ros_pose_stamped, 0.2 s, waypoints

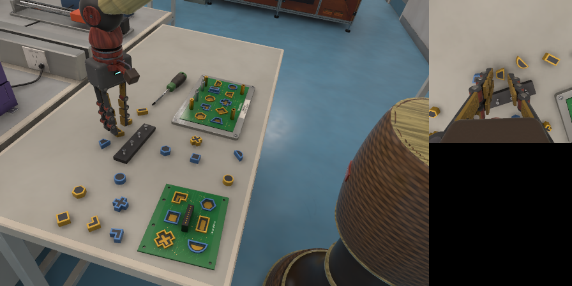R 785 188 45, 0 0 -100, -21 -98 0, 29. Camera 335 660 531, 27 -71 -65, -90 -43 11
pose: {position: {x: 0.7850, y: 0.1883, z: 0.0449}, orientation: {x: 0.994, y: -0.105, z: -0.002, w: 0.001}}
gripper: {position: 0.0290}

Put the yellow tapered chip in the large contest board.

pose: {position: {x: 0.7850, y: 0.1883, z: 0.0412}, orientation: {x: 0.994, y: -0.105, z: -0.003, w: 0.002}}
